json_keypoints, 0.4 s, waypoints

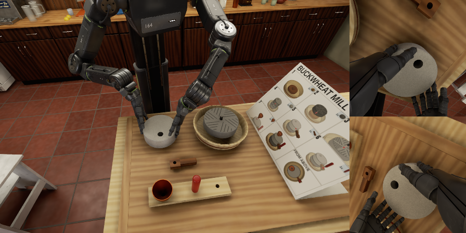R 425 -193 119, 66 68 -31, 2 -44 -90, 46, tips 58 73 73, 30 126 73, 7 138 72, -19 131 68, -42 104 69. L 457 -173 117, -54 -77 -33, -19 -27 94, 46, tips 58 -74 73, 30 -127 72, 4 -139 71, -21 -129 72, -41 -103 70. Base. Camera 894 -333 633, -62 31 -73, 47 88 -2
{"right": {"points": [345.7, -274.9, 156.1, 424.6, -179.0, 148.3, 426.2, -207.8, 89.0], "thumb": [57.8, 73.5, 72.9], "index": [30.0, 126.0, 73.1], "middle": [6.5, 138.1, 71.7], "ring": [-19.0, 130.6, 68.1], "little": [-42.1, 103.9, 68.7]}, "left": {"points": [522.3, -80.0, 157.1, 451.1, -181.7, 148.5, 463.6, -163.6, 86.0], "thumb": [57.9, -73.8, 73.0], "index": [29.7, -126.7, 71.9], "middle": [4.4, -138.6, 70.9], "ring": [-21.0, -128.5, 71.5], "little": [-41.4, -103.4, 69.6]}, "base": [0.0, 0.0, 0.000]}

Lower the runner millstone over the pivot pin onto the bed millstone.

{"right": {"points": [351.3, -267.9, 149.9, 430.1, -174.1, 142.6, 433.0, -193.8, 96.1], "thumb": [57.6, 73.7, 72.9], "index": [28.0, 120.5, 80.6], "middle": [2.2, 127.3, 87.5], "ring": [-20.2, 118.8, 84.6], "little": [-40.9, 103.5, 70.3]}, "left": {"points": [515.5, -87.7, 151.2, 445.3, -187.8, 142.5, 453.2, -176.5, 94.2], "thumb": [58.1, -74.0, 73.1], "index": [27.7, -118.6, 83.6], "middle": [4.9, -121.7, 92.8], "ring": [-18.0, -120.0, 84.1], "little": [-41.2, -103.6, 69.1]}}
